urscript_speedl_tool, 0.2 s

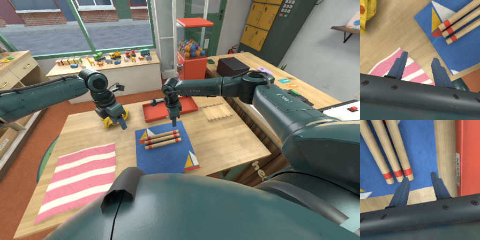R -38 490 433, 0 100 0, -29 0 96, 44. L -266 404 340, 1 100 0, 84 -1 -54, 50. Base. Head -20 48. Camera 1360, 0 74 67, 100 0 0

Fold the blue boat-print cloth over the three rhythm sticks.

speedl(in_tool([-0.039, 0.039, 0.006, 0.01, -0.02, 0.00]), a=5) # right
rq_move(156) # right
speedl(in_tool([0.083, 0.002, 0.092, 0.01, -0.04, 0.64]), a=5) # left
rq_move(149) # left
set_base([0.000, 0.000, 0.00])
set_head([0.00, 0.00])
